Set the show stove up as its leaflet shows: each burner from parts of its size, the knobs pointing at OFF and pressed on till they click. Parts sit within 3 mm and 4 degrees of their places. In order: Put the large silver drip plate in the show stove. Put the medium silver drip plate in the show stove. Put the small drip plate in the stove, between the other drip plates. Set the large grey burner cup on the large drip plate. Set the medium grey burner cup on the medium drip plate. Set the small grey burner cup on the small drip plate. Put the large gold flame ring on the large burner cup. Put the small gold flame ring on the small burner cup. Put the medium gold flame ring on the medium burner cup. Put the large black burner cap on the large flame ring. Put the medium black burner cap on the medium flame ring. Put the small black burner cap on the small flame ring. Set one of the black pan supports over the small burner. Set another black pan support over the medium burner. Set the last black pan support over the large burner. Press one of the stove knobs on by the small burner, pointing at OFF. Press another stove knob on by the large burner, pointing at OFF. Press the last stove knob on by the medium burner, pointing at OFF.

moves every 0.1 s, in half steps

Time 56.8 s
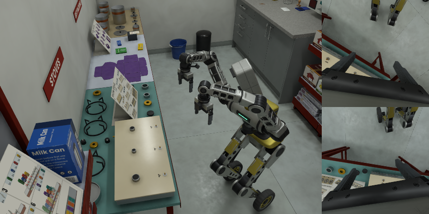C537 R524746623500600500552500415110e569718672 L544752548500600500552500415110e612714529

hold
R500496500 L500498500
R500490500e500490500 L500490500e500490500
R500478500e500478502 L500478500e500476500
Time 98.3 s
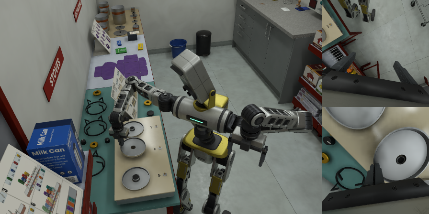C537 R420790538500600500596500471002e439723606 L568699424500600500585500447110e626678450

R504528488
R502528496
R500524500
R498518499
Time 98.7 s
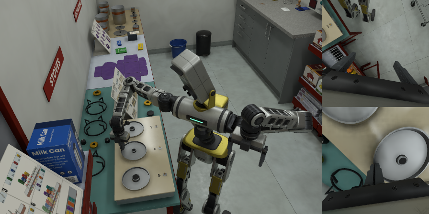C537 R420795536500600500596500471002e437722604 L568699424500600500585500447110e626678450

R500514500
R500508500
hold
hold
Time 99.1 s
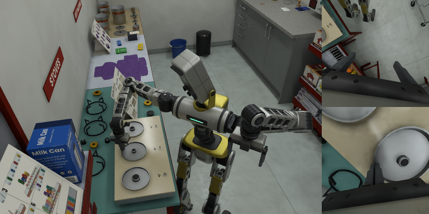C537 R420797536500600500596500471002e436722604 L568699424500600500585500447110e626678450

R500500500502500501520
hold
hold
hold
hold
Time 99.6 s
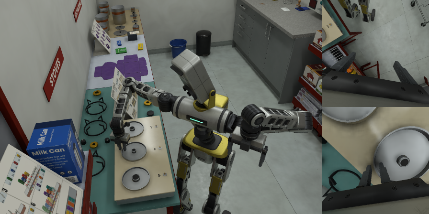C537 R420797536500600501596500471022e436722603 L568699424500600500585500447110e626678450

hold
R500478500500500500540
R498454504497504501540
R490440515495522502526e528504528
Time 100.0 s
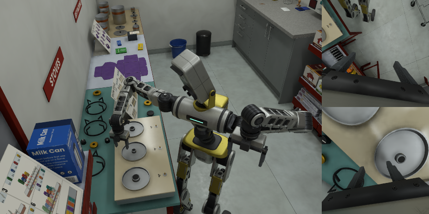C537 R420791537500600499595500468062e438722605 L568699424500600500585500447110e626678450

R480438528492542502500e541508538
R475448539490556506500e548512542
R472464544489562508500
R468476547490564510500
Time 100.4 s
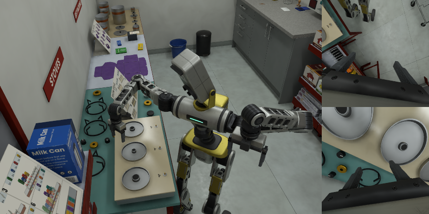C537 R414781546493599493573500431078e448724614 L568699424500600500585500447110e626678450

R465480549490564510500
R464484555492562511500
R461488561494558511500e543508525
R465492556498540508500e532508517
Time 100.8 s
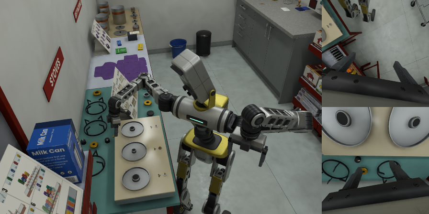C537 R406777558482598493536500407078e457725620 L568699424500600500585500447110e626678450

R472496544500518504500e523506512
R485498524499506502500
R496500507
hold
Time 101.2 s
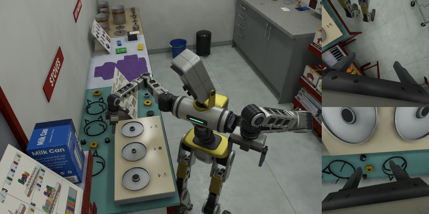C537 R403777562480598493531500405078e461726621 L568699424500600500585500447110e626678450

hold
B496500499
B485500496
B471500493
B457500490
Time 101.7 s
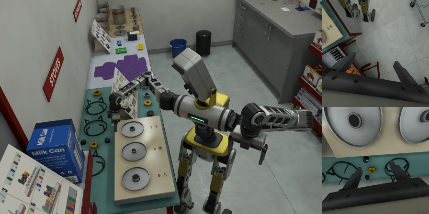C537 R406777567480598494530500405078e465726628 L568699426500600500584500446110e628678455

B447501487
B443501486
B443501487
B448500488
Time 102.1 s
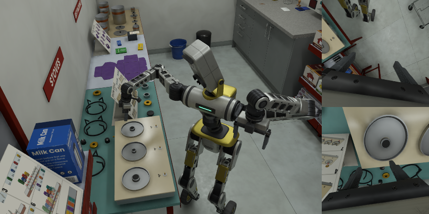C537 R422777595480598494526500403078e482726651 L579699448500600500582500443110e638678472

B458500490
B471500492
B486501496
B498500494
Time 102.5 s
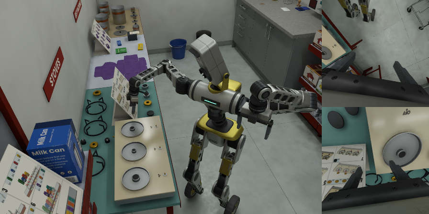C537 R431777610479598494524499403078e492726664 L584699460500600500581500441110e644678481

B503500483
B503500468
R500500504 B501500453
L499498502 B501500442
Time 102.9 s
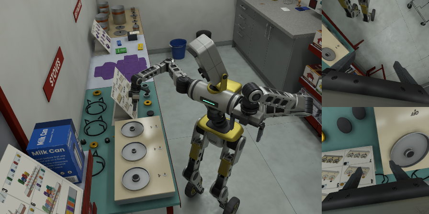C537 R434777621479598497515500401078e500726670 L573699457500600500575500434110e635678474

R501500503 B502500435
B502500431
L498502500 B502500431
B502500434
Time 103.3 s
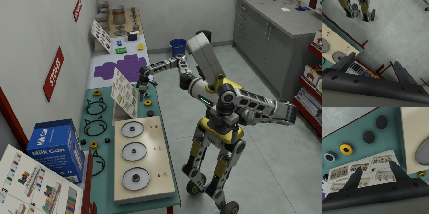C537 R447777647479598501494500400078e522726681 L549699459500600500560500420110e613678462

L500500500 B502499442
B501499452
B501500466
R500500500 L502500500 B501500481
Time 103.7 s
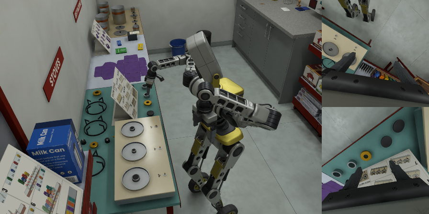C537 R459777665479598504480500402078e538726687 L532699463500600500547500412110e595677457

R498500498 L504500498
R498500498
L502500500
hold
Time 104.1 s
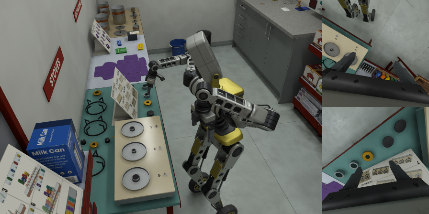C537 R460777666479598504479500402078e539726687 L531699463500600500546500411110e595678456

hold
hold
R491490518
R478480541500502500500
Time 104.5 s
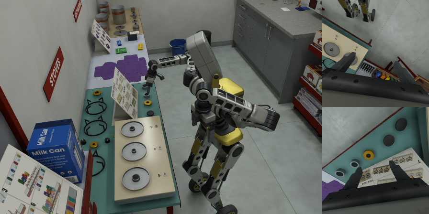C537 R459776667479598504479500402078e539726687 L531699463500600500546500411110e595678456

R464474560500508502500
R455468574500516502500e468502501
R449466582502526504500
R445470584502532506500
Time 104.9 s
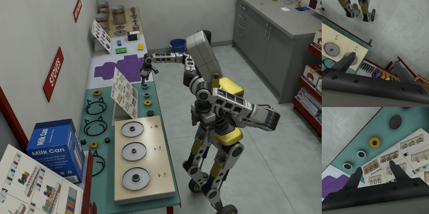C537 R450769682478597507467499406078e532725688 L531699463500600500546500411110e595677456

R447476580504534504500
R447482576504536504500
R449490572504536506500
R453496568504536506500e452498494
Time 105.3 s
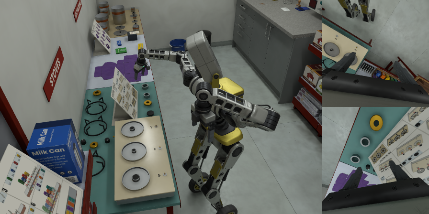C537 R437765701479596515441500419078e522723687 L531699463500600500546500411110e595678456

R457504568506536506500e450500490
R459510568506536506500e449500488
R463518568506536506500
R469528567506536504500
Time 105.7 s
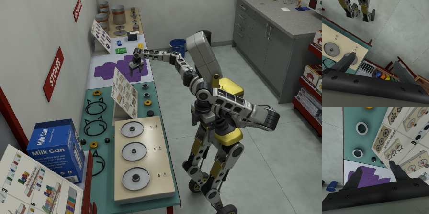C537 R430768714480595523424500435078e510723685 L531699463500600500546500411110e595678456

R475538567506536504500
R483546567506536504500
R499556568506536504500
R517566565506536502500
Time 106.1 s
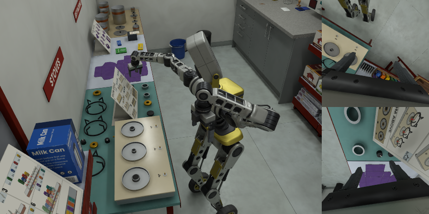C537 R427779730487594532408500461078e499723681 L531699463500600500546500411110e595678456

R534574559506532502500
R548576546506524502500
R557576532504516502500
R559574518502510502500
